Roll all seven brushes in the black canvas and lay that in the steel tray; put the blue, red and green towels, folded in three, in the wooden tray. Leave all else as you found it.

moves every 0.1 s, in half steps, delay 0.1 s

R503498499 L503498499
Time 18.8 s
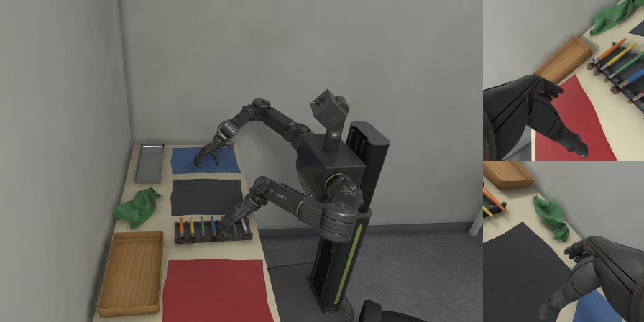C531 R478725607500600500402500478080t513490603i518589604m503590605r489590602l476588586e539682678 L511722502500600500598500522081t513510603i518411604m503410605r489410602l476412586e582665449

R503500499
Re498496499 L502492501e497494501
Re498490499 L502486501e497486501
Re498484499 L502478501e497478501
R502500501e498480499 L503472499e498472499
Re498478499 L503464499e498466499
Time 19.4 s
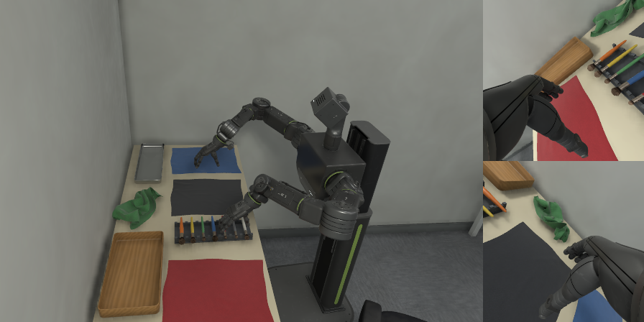C531 R478725607500600500402500478080t513490603i518589604m503590605r489590602l476588586e539681678 L510719502500600500598500522081t513510603i518411604m503410605r489410602l476412586e582663449

Re496474498 L503460499e499460502
Re496470498 L502456501e499456502
Re495470497 L502452501e499454502
Re495468497 L502448501e500454500
Re495470497 L503448499e500454500
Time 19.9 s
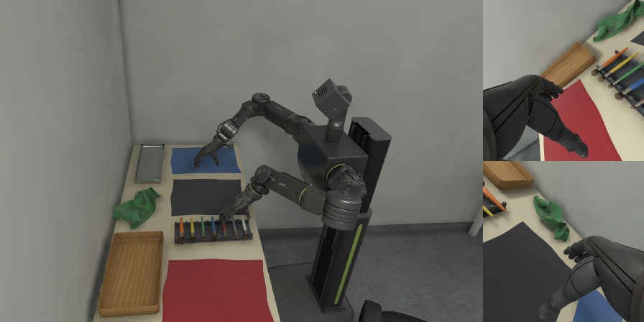C531 R478725607500600500402500478080t513490603i518589604m503590605r489590602l476588586e538675678 L510710502500600500598500522081t513510603i518411604m503410605r489410602l476412586e582654449

Re495468497 L503448499e500454500
Re493468496 L503450499e498452499
Re494466495 L502452501e497450501
Re494466495 L502456501e497452501
R502498501e494468495 L502460501e496456500
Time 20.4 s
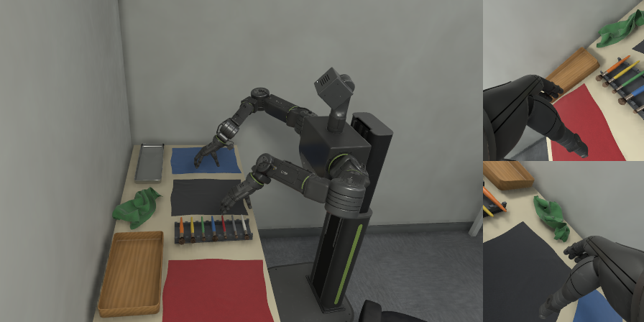C531 R478725607500600500402500478080t513490603i518589604m503590605r489590602l476588586e537667677 L511699502500600500598500522081t513510603i518411604m503410605r489410602l476412586e582643449

Re494472495 L503466499e496462500
R503496499 L503472499e498470499
L503480499e500480500
hold
hold
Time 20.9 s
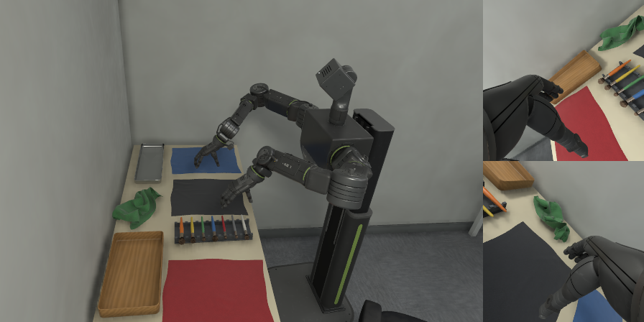C531 R478725607500600500402500478080t513490603i518589604m503590605r489590602l476588586e536662677 L511693502500600500598500522081t513510603i518411604m503410605r489410602l476412586e582635449

L502496501
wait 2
L503498499
hold
R505500494t500505501i500495501m500494500r500495500l500496502
R515504481t500511501i500489501m500489500r500489500l500492504
R529512461500502500500t500511501i500487501m500488500r500488500l500492504
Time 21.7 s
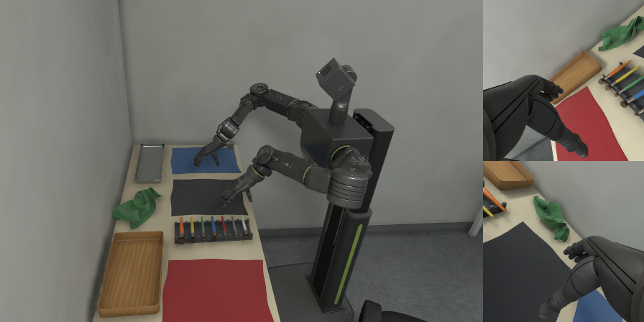C531 R478725606500600500402500478080t513491604i518588605m503588605r489589602l476587586e536662677 L510692502500600500598500522081t513510603i518411604m503410605r489410602l476412586e582635449

R542518441t500512500i500489500m500488500r500488500l500494503
R552522426500504500500t500511500i500489500m500488500r500488500l501493502
R559526418t500512500i500489500m500488500r500488500l501490502e450514444
R561528414500504500500t500512500i500489500m500488500r500488500l500489501
R561528414499504502500t500501500i500499500m500499500r500494500l500491500
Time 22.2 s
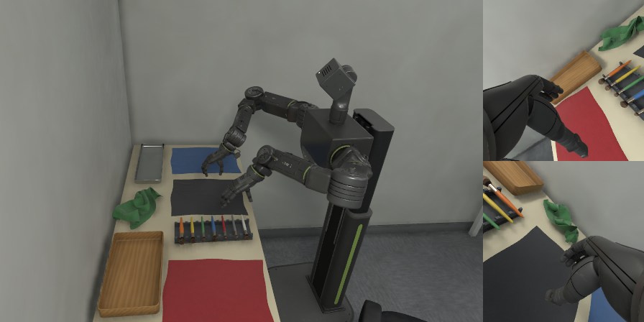C531 R487729594500600500402500480046t513509605i518568606m503568605r490569602l477573592e529665670 L510692502500600500598500522081t513510603i518411604m503410605r489410602l476412586e582635449

R562528415t501512498i500494499m500497499r500495500l500492500e447518420
R562526413500504500500t500500499i500496500m500497500l500499500e442500404
R562528415t500503500i500496500m500495500l500498500e442486391
R559528418500504500500t500511498i500494499m500497499e448478384
R559528422t502527492i500486496m500494498l500498500e458478378
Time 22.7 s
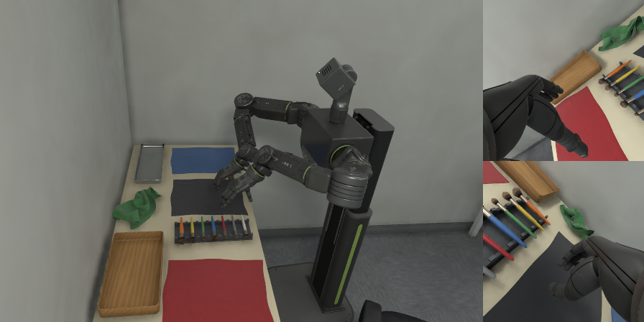C531 R500735575500600500401500483030t513517604i518560605m503561605r490560602l477564592e517667650 L511692502500600500598500522081t513510603i518411604m503410605r489410602l476412586e582635449

R557528426t500499500i500501500m500500501e468484375
R555532430500502500500m500501501e476488381
R553532433t499485504e486494384
R551532437e496494383
R550532438e502494388
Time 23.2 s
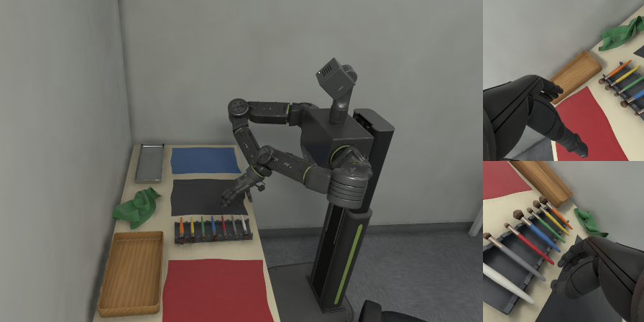C531 R512743558499600500401499485025t513521604i518559605m503559605r490560602l477562592e510663623 L511692502500600500598500522081t513510603i518411604m503410605r489410602l476412586e582635449

R544528446e508498403
R536526458e510504424
R526516473
hold
hold
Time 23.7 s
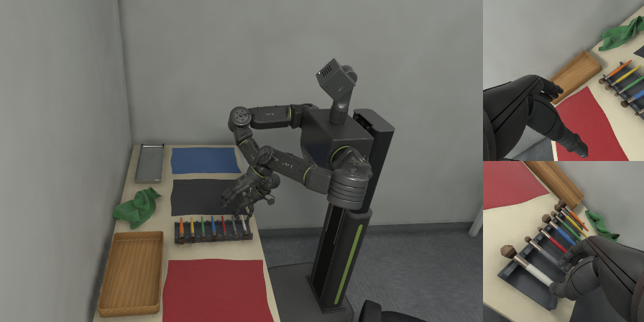C531 R521749546499600500401500485028t513519604i518559605m503559605r490560602l477562592e511663603 L511692501500600500598500522081t513510603i518411604m503410605r489410602l476412586e582635449

hold
hold
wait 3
R503498504
hold
hold
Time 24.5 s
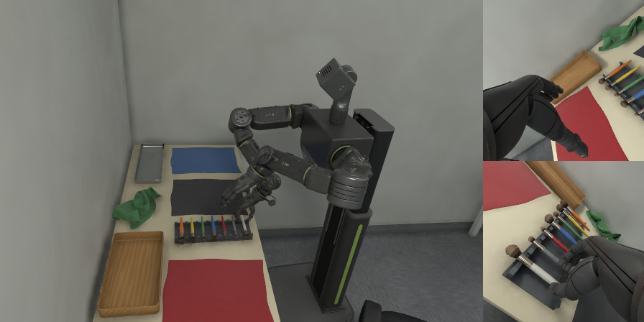C531 R522749546500600500401500485028t513519604i518559605m503559605r490560602l477562592e512664602 L511692501500600500598500522081t513510603i518411604m503410605r489410602l476412586e582635449

hold
R501508503
R501518503
R504526502
R504530502
R501528503e503518495
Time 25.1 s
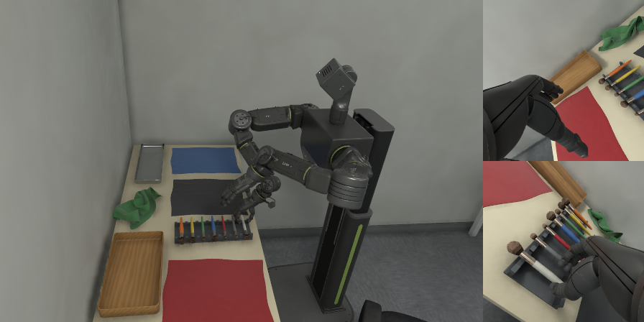C531 R522753546500600500401500485028t513519604i518559605m503559605r490560602l477562592e512666602 L511692501500600500598500522081t513510603i518411604m503410605r489410602l476412586e582635449

R501526503e504516493
Re503510495
hold
hold
hold
Rt500503500i500498500m500497500r500497500l500498500
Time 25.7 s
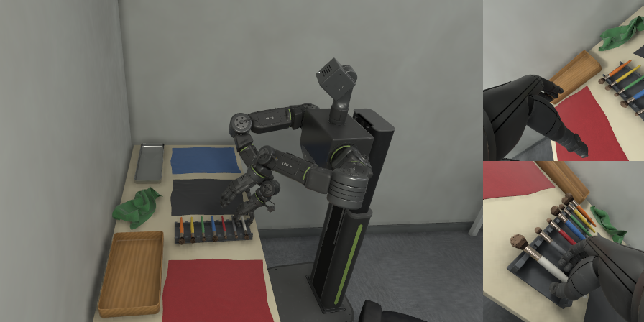C531 R522757546500600500401500485028t513519604i518559605m503559605r490560602l477562592e512669601 L511692501500600500598500522081t513510603i518411604m503410605r489410602l476412586e582635449

Rt500505500i500495500m500495500r500495500l500496500
Rt500505500r500495500l500496500
Rt500505500i500495500m500495500r500495500l500495500
Rt500504500i500495500m500495500r500495500l500495500
Rt500504500i500495500m500495500r500494500l500495500
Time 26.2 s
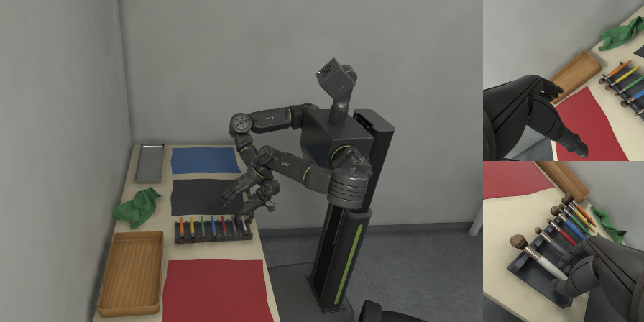C531 R522757546500600500401500485016t513525604i518553605m503553605r490554602l477556592e512669601 L511692501500600500598500522081t513510603i518411604m503410605r489410602l476412586e582635449

Rt500504500i500495500m500495500r500494500l500494500
Rt500504500i500495500m500495500r500494500l500494500
Rt500499500i500499500m500497500r500494500l500494500
Rt500506498i500497499m500499499r500498499l500495500
Rt501513496i500495498m500499499r500498499
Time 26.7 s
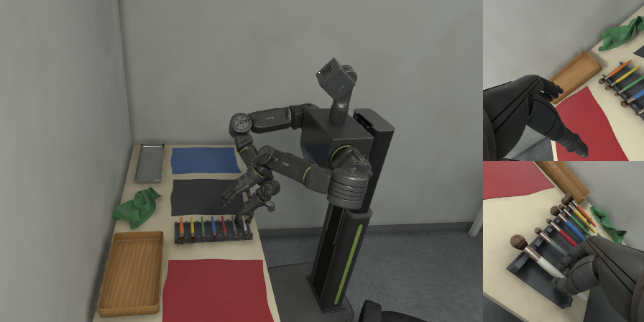C531 R522757546500600500401500485010t513526605i518549606m503548606r489546603l476547592e512669601 L511692501500600500598500522081t513510603i518411604m503410605r489410602l476412586e582635449

Rt501518494i499493497m500498498r500498499
Rt501516495r500499499
Ri499490497m500496499r501498499l501499500
Rm500496499
Rt500514495i500489496r500499500
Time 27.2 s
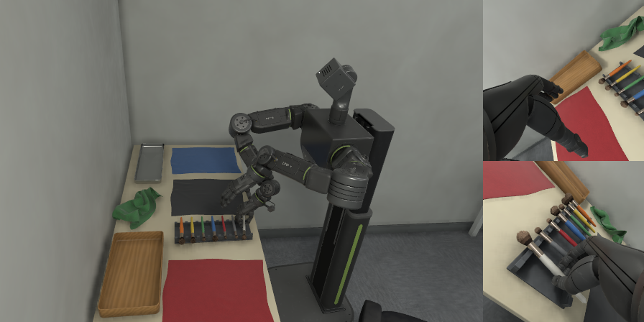C531 R522757546500600500401500485007t514529604i517550606m503548605r489546602l477545592e512669601 L511692501500600500598500522081t513510603i518411604m503410605r489410602l476412586e582635449

hold
hold
R501486503
R501468503
R501450507e494460511
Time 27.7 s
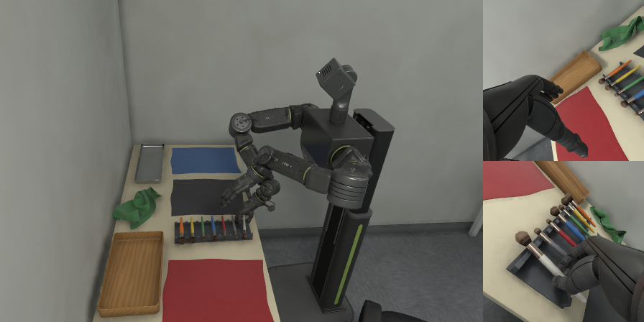C531 R522756546500600500401500485007t513529604i517549606m503548605r489546602l477544592e512669601 L511692501500600500598500522081t513510603i518411604m503410605r489410602l476412586e582635449

R500444518e493450517
R493454544
R488470570
R484486591500502500500e491474581
R482496599t499515495r501498499e496478586
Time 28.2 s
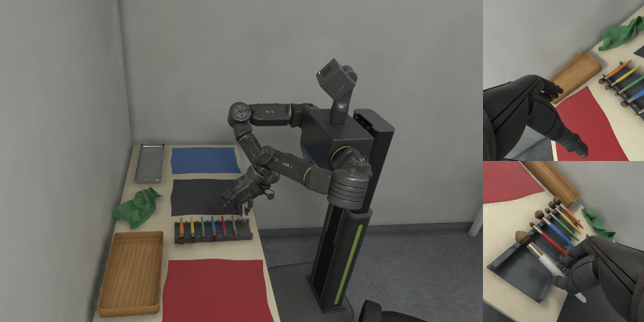C531 R520746554500600500401500485007t513529604i517549606m503548605r489546602l477544592e511660608 L511692501500600500598500522081t513510603i518411604m503410605r489410602l476412586e582635449

R481502601e499480592
R483504602e504480595
R482502603e511478600
R482502603
R480502602500502500500e529494617
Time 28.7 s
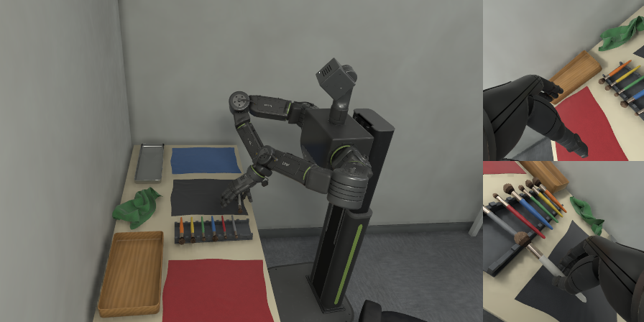C531 R516746577500600500401499486007t513529605i517549605m503548605r490546602l477544592e511655629 L511692501500600500598500522081t513510603i518411604m503410605r489410602l476412586e582635449

R481504601e543512633
R485512594e554530634
R487522586e560542622
R491536565502502501500e551550588
R493546544e536552555
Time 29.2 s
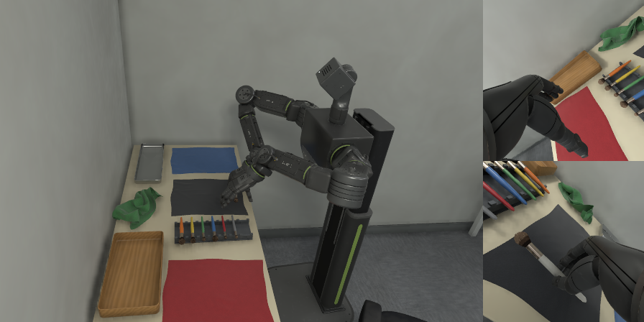C531 R512749597500600499401500487007t513529605i517549605m503548605r490546602l477544592e520658657 L511692502500600500598500522081t513510603i518411604m503410605r489410602l476412586e582635449

R496546520e524554528
R498540508e515546515
R501526503e508530506
Re503512504
hold
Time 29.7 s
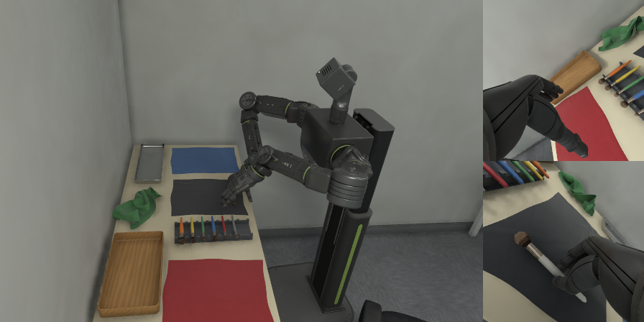C531 R511758601500600500401500487007t513529605i517549605m503548605r490546602l477544592e526669665 L510692502500600500598500522081t513510603i518411604m503410605r489410602l476412586e582635449

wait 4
R501498498
hold
hold
hold
R503502499498496499500
R503506499498494499500e511512513
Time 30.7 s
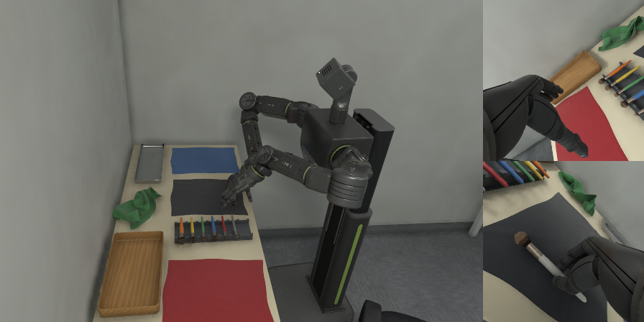C531 R511758601500600500401500487007t513529605i517549605m503548605r490546602l477544592e526669665 L510692502500600500598500522081t513510603i518411604m503410605r489410602l476412586e582635449

R502508501496492498500e516512517
R501508503496492500500e517514516
R500508500496492500500e515512515
R502508501496492500500m501496498r500499500e515512515
R502508501496492500500e514512512
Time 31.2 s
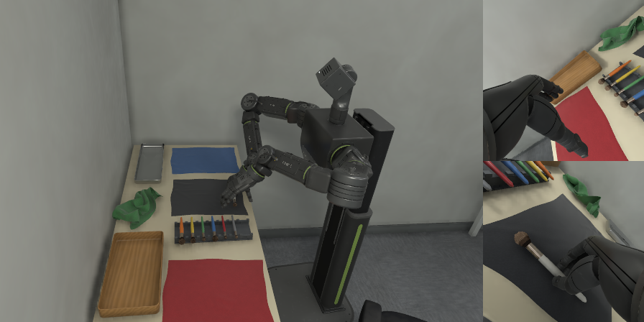C531 R511760601500600498402500482007t513529605i517549605m503548605r490546602l477544592e529672668 L511692502500600500598500522081t513510603i518411604m503410605r489410602l476412586e582635449

R502508501497494501500e511510510
R502504501498496499500e509506509
hold
Rt501516494i500491497r500497499l500499500
hold
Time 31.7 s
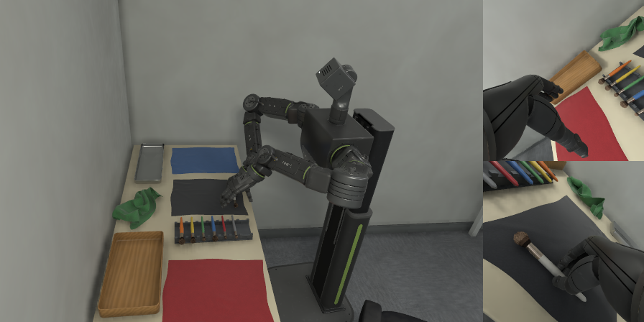C531 R511761601501600496402500478007t513529605i518549605m504548605r490546603l477544592e531673670 L510692502500600500598500522081t513510603i518411604m503410605r489410602l476412586e582635449

hold
Rt501513495i499492497m500497498r500499499l499502500
Rt500504498i499500499m500503500r500505500l500505500
Rt499493500i500508500m500510500r499512501l499514500
Rt499490500i500510500m500511500r500510500l500515500
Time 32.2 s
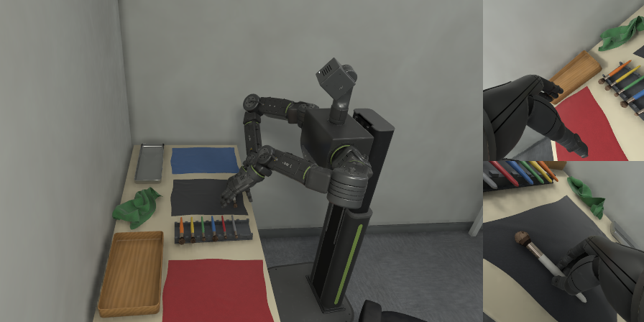C531 R511761601501600496403500478008t514529604i518550606m504549605r489547602l477545592e531673670 L510692502500600500598500522081t513510603i518411604m503410605r489410602l476412586e582635449

Rt499489501i500510500m500509500r501509499
Rt500494500i500505499r501505499l501507499
Rt500498500i500501500
Rr500502500l500502500
hold
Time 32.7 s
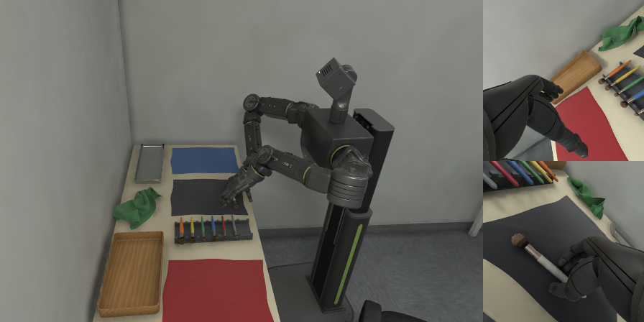C531 R511761601501600496403500478029t513519604i518560605m504560605r490560602l477562591e531673670 L510692502500600500598500522081t513510603i518411604m503410605r489410602l476412586e582635449

hold
R500492500
R500478500e513500514
R501462498e521496525
R502448496e525498525
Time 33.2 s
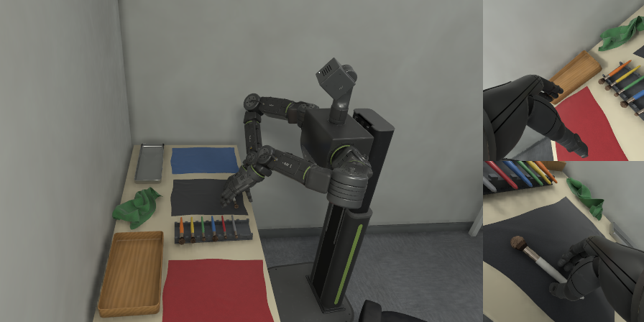C531 R510759601501600496402500478029t512518604i518560606m504561605r490561602l477562592e532673671 L510692502500600500598500522081t513510603i518411604m503410605r489410602l476412586e582635449

R496442482
R487446459
R477458432502502501500
R470474410502504501500
R468482397502504501500e422498398
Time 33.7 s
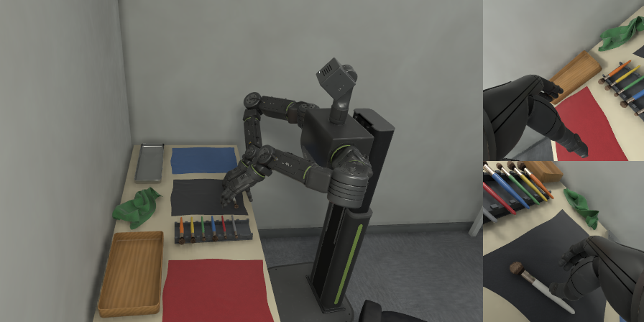C531 R508748593501600496402500478029t512518604i518560606m504561605r490561602l477562592e531672670 L511692502500600500598500522081t513510603i518411604m503410605r489410602l476412586e582635449

R468486393502504501500e427496389
R468486393e438496386
R467488395502504501500
R467488395502504501500
R467488395502504501500e465492389
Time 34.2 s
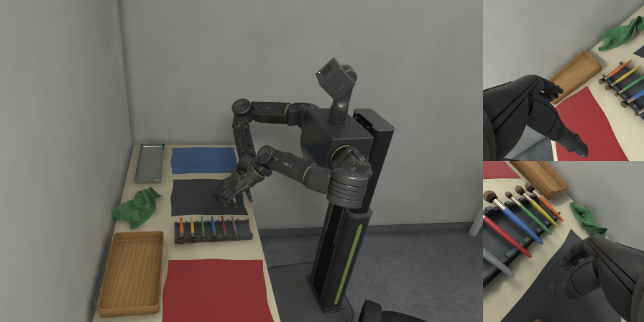C531 R500746569501600498402500481029t512518604i518560606m504561605r490561602l477562592e516672647 L511692502500600500598500522081t513510603i518411604m503410605r489410602l476412586e582635449

R467486395501504503500e471480388
R467486395501504503500e478474382
R468494402e488484394
R471508413502504501500e497504406
R480522435e503518429
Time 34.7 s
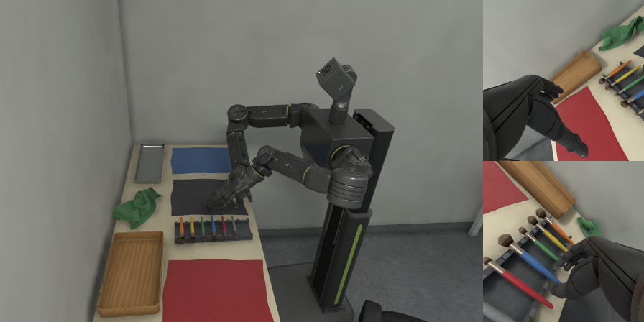C531 R492744546500600500401500484029t512518604i518560606m504561605r490561602l477562592e510669622 L511692501500600500598500522081t513510603i518411604m503410605r489410602l476412586e582635449

R490530463
R496528486
R498516499
R501506503
hold
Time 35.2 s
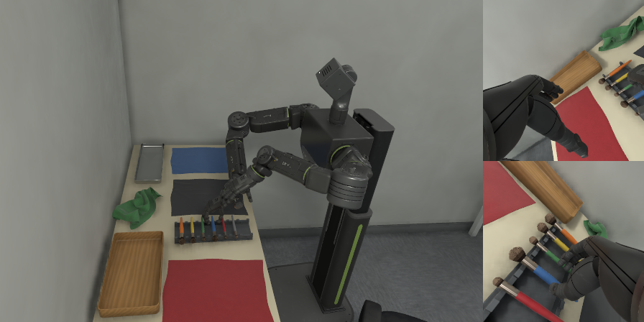C531 R490749539500600500401500486029t512518604i518560606m504561605r490561602l477562592e511673612 L511692502500600500598500522081t513510603i518411604m503410605r489410602l476412586e582635449

hold
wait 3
R502498505
hold
hold
hold
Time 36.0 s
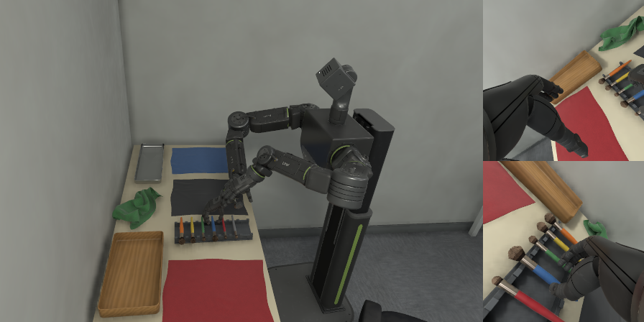C531 R490749540500600500401500485029t512518604i518560606m504561605r490561602l477562592e511673612 L511692501500600500598500522081t513510603i518411604m503410605r489410602l476412586e582635449

R502508501
R502516501
R502524501
R501526503
R501526503
R501524503
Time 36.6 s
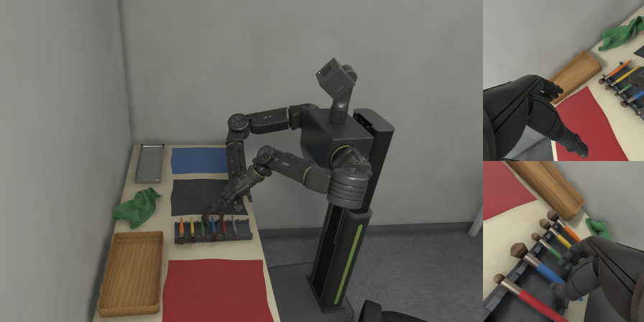C531 R490753539500600500401500485029t512518604i518560606m504561605r490561602l477562592e512676612 L511692501500600500598500522081t513510603i518411604m503410605r489410602l476412586e582635449

hold
hold
hold
hold
Rt500505500i500494500m500495500r500495500l500495500
hold
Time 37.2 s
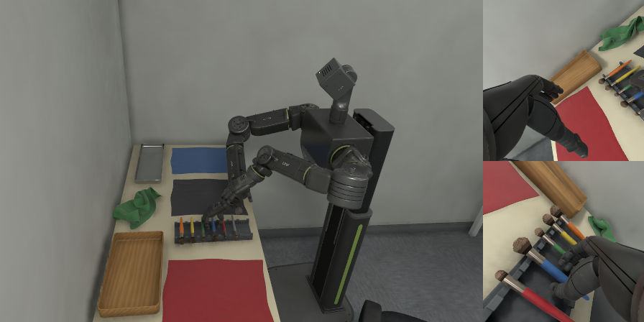C531 R490756539500600500401500485029t512519604i518560606m504560605r490561602l477562592e512678611 L511692501500600500598500522081t513510603i518411604m503410605r489410602l476412586e582635449

Rt500505500i500494500m500495500r500495500l500495500
Rt500504500i500494500m500495500r500495500l500495500
Rt500504500i500494500m500495500r500495500l500495500
Ri500494500m500495500r500495500l500494500
Rt500499500i500498499m500495500r500495500l500494500
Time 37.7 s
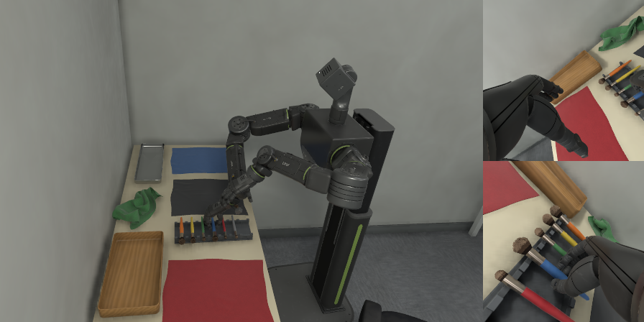C531 R490756539500600500401500485013t513525605i518551606m504552605r490552602l476553592e512678611 L511692501500600500598500522081t513510603i518411604m503410605r489410602l476412586e582635449

Rm500495500r500495500l500494500
Rt500503499i500496499m500500499r500494500l501494500
Rt501510498i499495499r500495500
Rt501514496i499493498m500500499r500499499
Rt501515496i499492498m500498499r500497499
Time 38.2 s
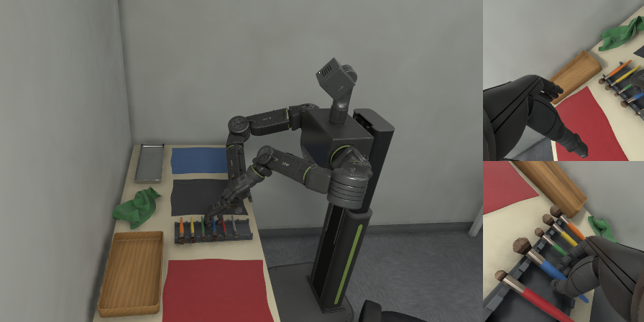C531 R490756539500600500401500485012t513524605i518549606m504550605r489546603l477545592e512678611 L511692501500600500598500522081t513510603i518411604m503410605r489410602l476412586e582635449

Ri500492497
Rt501512497i500491497r500498499
Rr501497499
Rt500513496
hold
hold
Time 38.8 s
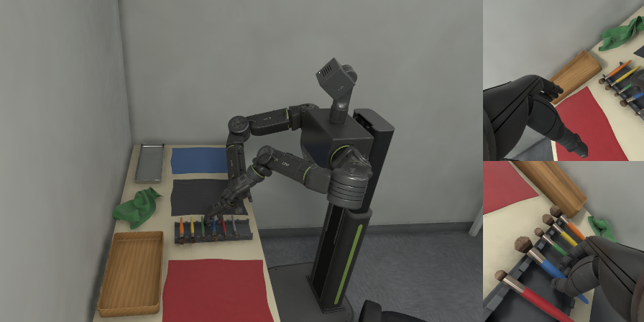C531 R490756539500600500401500485011t513525605i518549606m504549604r490546603l477545592e512678611 L511692501500600500598500522081t513510603i518411604m503410605r489410602l476412586e582635449

R502484501
R503466504e495476506
R503446508e492462511
R505438521e491460525
R510450546e493466548
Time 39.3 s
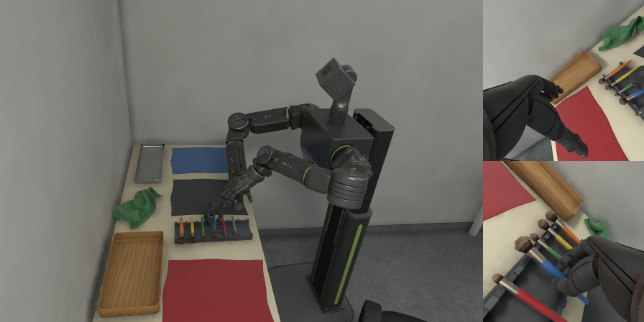C531 R490750540500600500401500485011t513526604i518549606m504549604r490546603l477545592e511674612 L511692501500600500598500522081t513510603i518411604m503410605r489410602l476412586e582635449

R515468575498500499500e496470577
R518484600e502480596
R519494610498500499500e509486604
R520500612498500499500e516488608
R521502610e522488604
